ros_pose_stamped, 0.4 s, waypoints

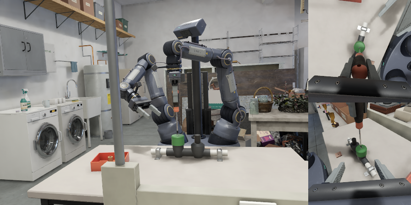R 353 -196 189, 38 76 -53, 90 -45 0, 77. L 425 -73 267, 0 0 -100, -99 -17 0, 32. Base. Camera 1521 81 373, -97 -22 -10, -22 97 -5
right_pose: {position: {x: 0.3530, y: -0.1957, z: 0.1887}, orientation: {x: -0.744, y: -0.460, z: -0.411, w: 0.257}}
right_gripper: {position: 0.0770}
left_pose: {position: {x: 0.4246, y: -0.0728, z: 0.2672}, orientation: {x: -0.765, y: 0.644, z: 0.000, w: 0.001}}
left_gripper: {position: 0.0320}
base: {forward: 0.0000, left: 0.0000, turn_left: 0.000}

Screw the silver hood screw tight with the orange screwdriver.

right_pose: {position: {x: 0.3530, y: -0.1957, z: 0.1886}, orientation: {x: -0.744, y: -0.460, z: -0.411, w: 0.257}}
left_pose: {position: {x: 0.4219, y: -0.0719, z: 0.2634}, orientation: {x: -0.477, y: 0.879, z: -0.001, w: -0.003}}
left_gripper: {position: 0.0238}
base: {forward: 0.0002, left: 0.0004, turn_left: 0.000}
